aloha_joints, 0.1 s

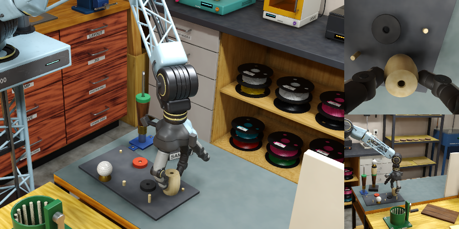R joints -29 55 -45 85 43 58 -121, 822 14 941, 0 0 -100, -6 100 0, 43, tips 0 -35 175, 30 123 158, 0 31 178, -30 121 160. Torso joints 533. Base. Camera 1508 -875 1760, -54 69 -49, 77 63 4
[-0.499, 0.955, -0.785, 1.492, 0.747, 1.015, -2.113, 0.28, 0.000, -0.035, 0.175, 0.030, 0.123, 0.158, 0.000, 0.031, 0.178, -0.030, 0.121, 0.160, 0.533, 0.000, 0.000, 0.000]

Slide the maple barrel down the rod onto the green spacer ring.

[-0.525, 0.901, -0.812, 1.521, 0.719, 1.041, -2.105, 0.17, 0.000, -0.024, 0.173, 0.030, 0.115, 0.164, 0.000, 0.015, 0.172, -0.030, 0.113, 0.167, 0.532, 0.000, 0.000, 0.000]
